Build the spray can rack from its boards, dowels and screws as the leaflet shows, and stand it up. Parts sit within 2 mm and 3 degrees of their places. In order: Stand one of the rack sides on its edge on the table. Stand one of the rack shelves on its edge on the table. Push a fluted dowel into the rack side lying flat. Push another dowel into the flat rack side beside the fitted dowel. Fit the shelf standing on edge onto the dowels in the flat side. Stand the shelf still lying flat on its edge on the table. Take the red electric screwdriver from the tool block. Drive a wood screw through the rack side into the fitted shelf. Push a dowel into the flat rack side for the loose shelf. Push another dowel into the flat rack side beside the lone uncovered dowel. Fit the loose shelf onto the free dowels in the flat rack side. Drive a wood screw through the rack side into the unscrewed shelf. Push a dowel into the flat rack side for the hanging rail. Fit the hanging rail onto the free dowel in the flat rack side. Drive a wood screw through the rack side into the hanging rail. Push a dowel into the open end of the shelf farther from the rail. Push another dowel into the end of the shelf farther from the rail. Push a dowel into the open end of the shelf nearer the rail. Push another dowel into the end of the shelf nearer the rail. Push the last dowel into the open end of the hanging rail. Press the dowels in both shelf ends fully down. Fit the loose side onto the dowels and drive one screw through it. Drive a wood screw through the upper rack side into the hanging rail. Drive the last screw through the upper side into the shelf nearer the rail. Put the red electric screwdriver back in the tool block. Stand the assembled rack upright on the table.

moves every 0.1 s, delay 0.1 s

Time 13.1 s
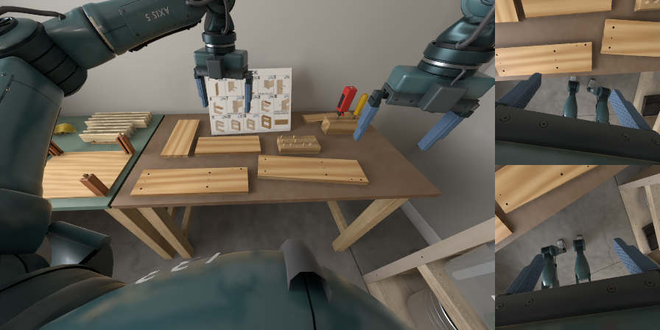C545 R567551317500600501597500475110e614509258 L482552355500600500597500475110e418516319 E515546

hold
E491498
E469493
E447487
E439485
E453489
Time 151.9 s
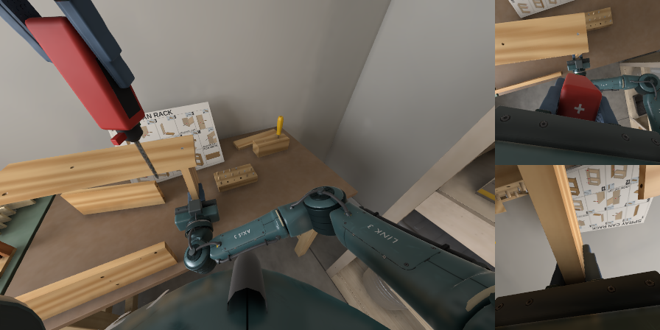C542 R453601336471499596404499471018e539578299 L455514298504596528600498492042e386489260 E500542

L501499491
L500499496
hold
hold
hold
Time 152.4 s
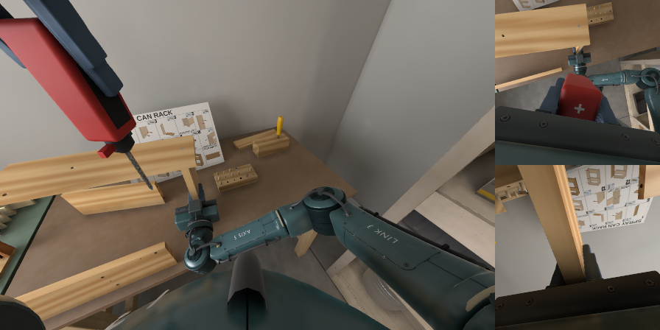C542 R453601336471499596404499471018e539578299 L455514294504596528600498492042e385489259 E500542

hold
hold
L501500501
hold
L500500501
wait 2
R501497500498500504500
R501490500498500508500
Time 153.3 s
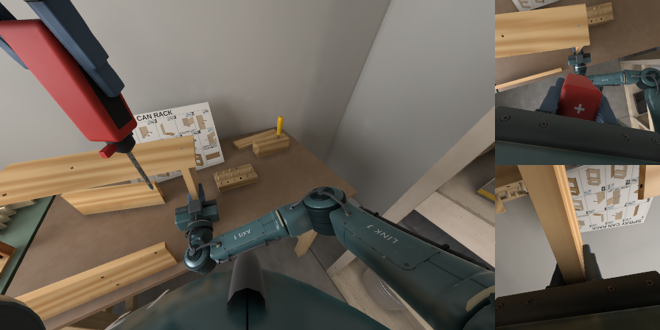C542 R453601336471499596404499471018e539578299 L455515295504596528600498492042e385489259 E500542

R500487500496500516500
R500489500494500525500
R501494499492500529500 L501499499
R501497499492500528500e504509495
R500498499492500528500
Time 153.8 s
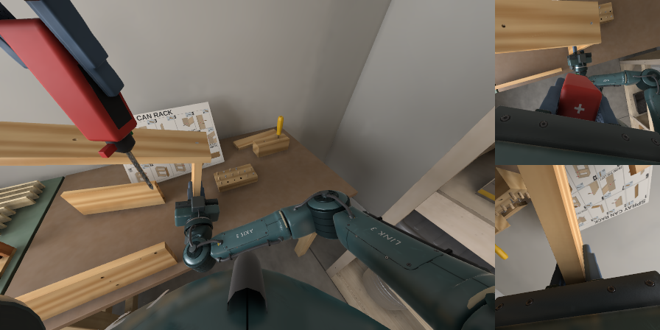C542 R454597336472499596409470473018e542580298 L455514295504596528600498492042e386489258 E500542

R500498500492500527500
R500499500492500527500
R500499499493500526500
R500499499493500526500
R500498499492500526500
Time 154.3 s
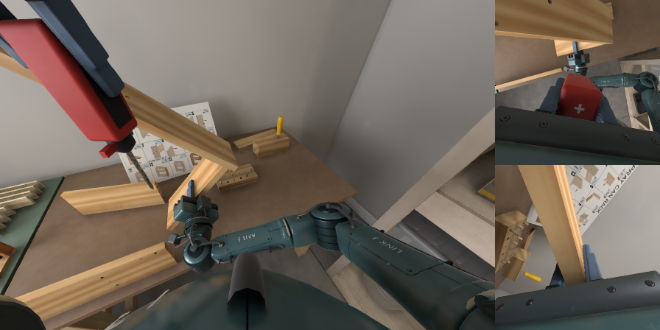C542 R454597336472499596434427480018e543586294 L455515295504596528600498492042e386489258 E500542

R500498499492500526500
R500499499493500526500e501509492
R500499500494500525500
R500498500493500524500
R500499499493500523500
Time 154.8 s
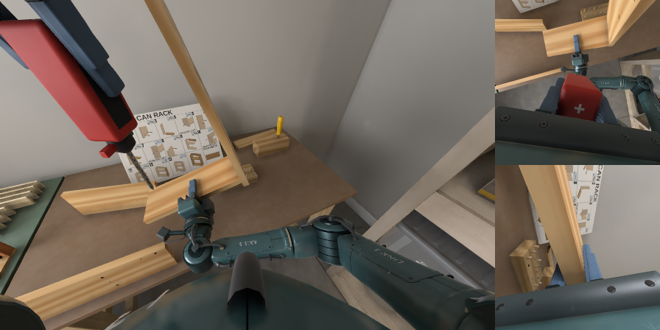C542 R454597336472500596478403493018e544592289 L455515295504596528600498492042e386489258 E500542

R500498499494500524500
R499499499494500524500e500508492
R499498499493500523500
R500498499493500523500
R500498499494500523500
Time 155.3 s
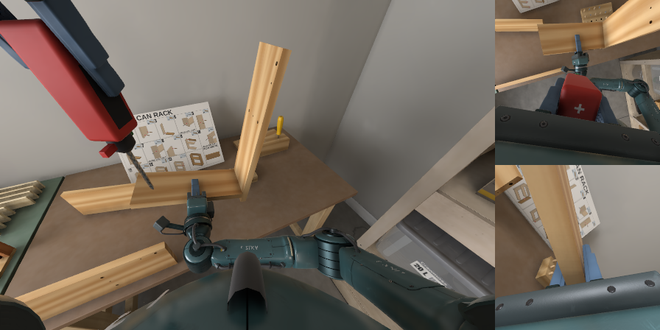C542 R454597336472501596526404509018e545597283 L455515295504596528600498492042e386489258 E500542

R500499499495500523500e499507491
R500498500494500522500
R500499499494500522500e499506492
R500498499494501523500
R500498499494501524500e498506491
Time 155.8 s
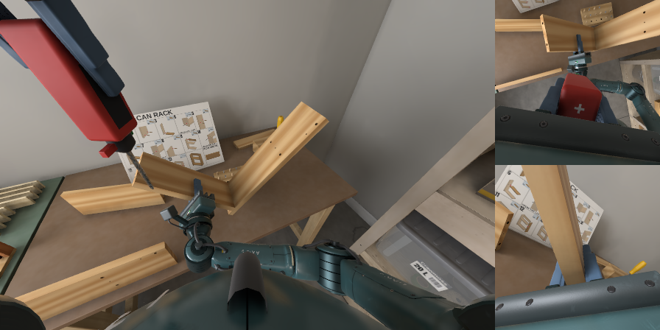C542 R454597336472501596567429521018e545602278 L455514295504596528600498492042e386489258 E500542

R499498499493500523500
R499499499494500522500
R500500499494500521500e499505491
R500501499495500520500
R500503499495500517500
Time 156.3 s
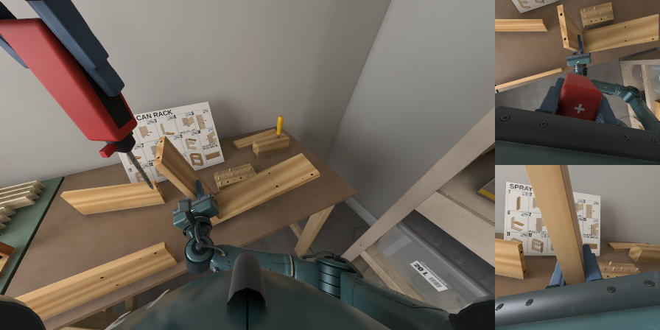C542 R454597336472502596592471528018e544605272 L455514295504596528600498492042e386489258 E500542

R500505499496501514500e499504493
R500505499497501511500e499502495
R500506499499500505500e500501497
R500508500499500504527e501501499
hold
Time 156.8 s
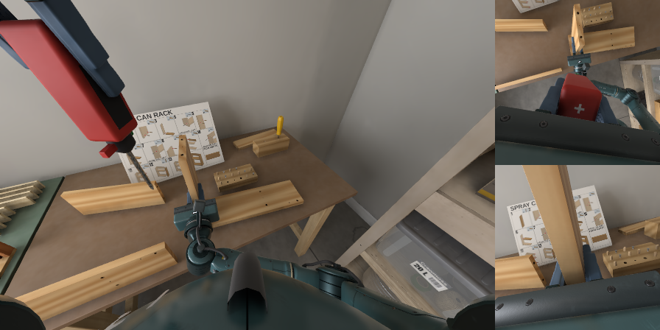C542 R454600336471502596596501529018e543608268 L455515295504596528600498492042e386489258 E500542

R500503500
hold
hold
hold
hold
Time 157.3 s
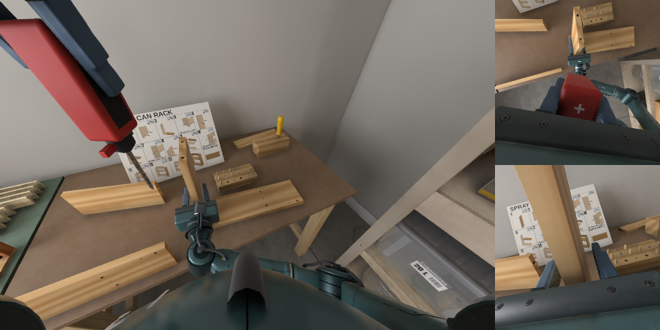C542 R454601336471501596596503529045e543607269 L455514295504596528600498492042e386489259 E500542

hold
R503500491
R506499480
R510499467
R512499459
R511499462e512507483
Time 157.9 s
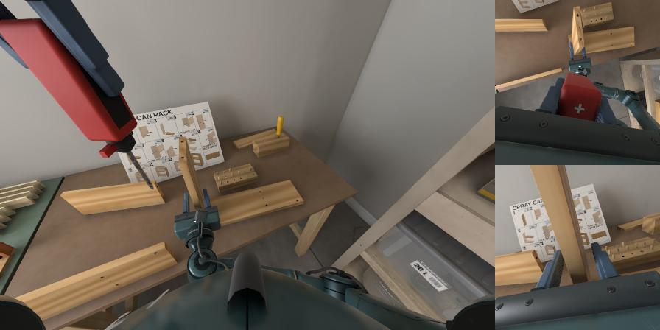C542 R456601329471502596596502529045e546610265 L455514295504596528600498492042e386489259 E500542

R508499473500500500500
R504499487
R502500495500500501474
R507497498500499505500
R514494497501497511500
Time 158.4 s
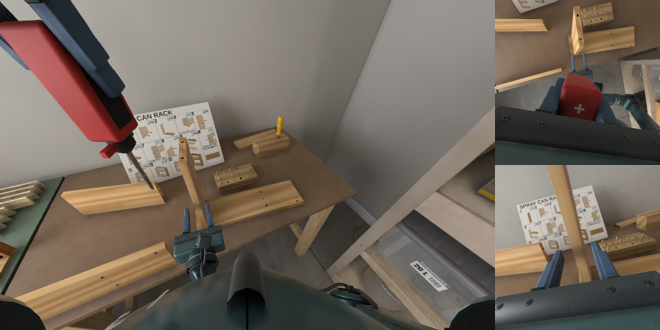C542 R460601317471502596596503529041e550612259 L455515295504596528600498492042e386489259 E500542

R524489494501495518500
R531487493502493523500
R534489496502493524500e544495498
R533493502502495522500e539493500
R531499511501498517500e531492502
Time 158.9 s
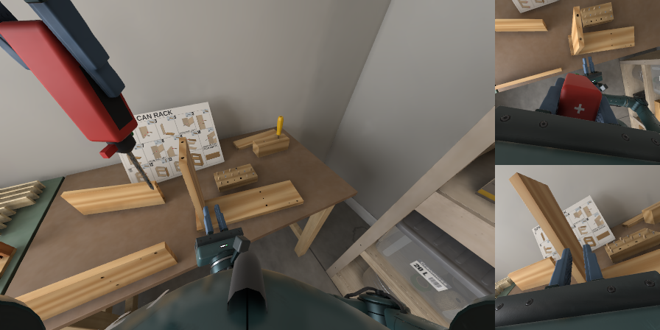C542 R472596314464490593587531538019e567612258 L455515295504596528600498492042e385489259 E500542

R530506520500501512500e524492503
R527513531500503506500e517492506
R525519539500505502500e511493509
R522522542498505498500e506494511 L500499500
R519523542495505496500e504494512
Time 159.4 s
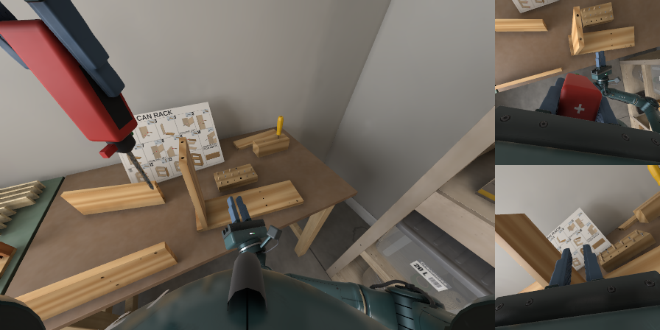C542 R488602329469482593581547536019e579607261 L455515295504596528600498492042e386489259 E500542

R515521540491503493500e504492514
R512519537488501491500e504491515
R508517534484499488500e505488519
R504515531481497487500e505484525
R501513528479496485500e504479531
